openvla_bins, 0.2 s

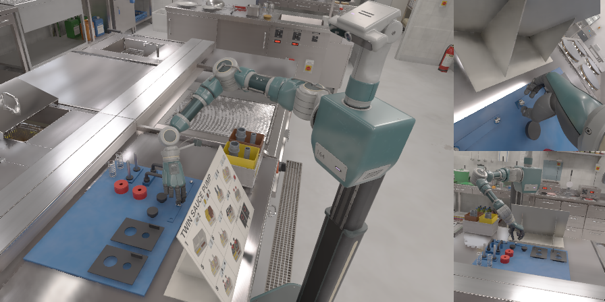R -175 166 1207, -7 82 57, 29 56 -77, 26, tips 15 26 124, 24 67 125, 7 67 125, -10 40 66, -22 39 60. Base. Camera 892, 8 -82 -57

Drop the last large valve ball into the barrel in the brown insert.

128 136 134 128 130 129 71 128 128 128 128 128 128 128 128 128 128 128 128 128 128 128 128 128 128
